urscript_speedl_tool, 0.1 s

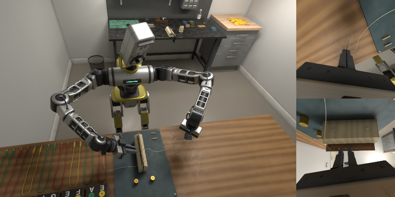R -26 836 409, 80 59 15, -30 16 94, 14. L 287 845 505, 0 100 1, -83 0 56, 1. Base. Camera 1808, 5 72 69, 100 -7 0

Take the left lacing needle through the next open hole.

speedl(in_tool([0.004, -0.002, 0.041, 0.02, -0.05, 0.55]), a=5) # right
rq_move(223) # right
speedl(in_tool([0.254, 0.121, -0.007, 0.01, 0.02, 1.21]), a=5) # left
rq_move(255) # left
set_base([0.000, 0.000, 0.00])
